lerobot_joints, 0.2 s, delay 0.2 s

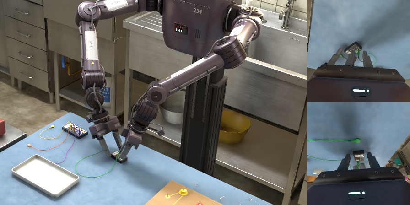R joints 85 27 -124 75 -21 19 70, 580 -49 874, 12 56 -82, -98 22 0, 54. L joints 92 13 -125 73 -33 8 99, 595 0 892, 21 -33 -92, 84 54 0, 24. Torso joints 807. Camera 1887 853 2029, -75 -43 -51, -52 85 6
{"right_j1.pos": 85.4, "right_j2.pos": 27.4, "right_j3.pos": -123.8, "right_j4.pos": 74.6, "right_j5.pos": -21.3, "right_j6.pos": 19.4, "right_j7.pos": 69.9, "right_grip.pos": 49, "left_j1.pos": 91.7, "left_j2.pos": 13.3, "left_j3.pos": -125.3, "left_j4.pos": 73.2, "left_j5.pos": -33.2, "left_j6.pos": 8.2, "left_j7.pos": 99.0, "left_grip.pos": 22, "t1.pos": 807.3}

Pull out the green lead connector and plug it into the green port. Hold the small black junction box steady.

{"right_j1.pos": 84.3, "right_j2.pos": 26.1, "right_j3.pos": -123.6, "right_j4.pos": 72.9, "right_j5.pos": -21.1, "right_j6.pos": 19.7, "right_j7.pos": 69.9, "right_grip.pos": 12, "left_j1.pos": 90.5, "left_j2.pos": 12.4, "left_j3.pos": -125.4, "left_j4.pos": 71.4, "left_j5.pos": -32.9, "left_j6.pos": 8.3, "left_j7.pos": 98.6, "left_grip.pos": 0, "t1.pos": 807.3}
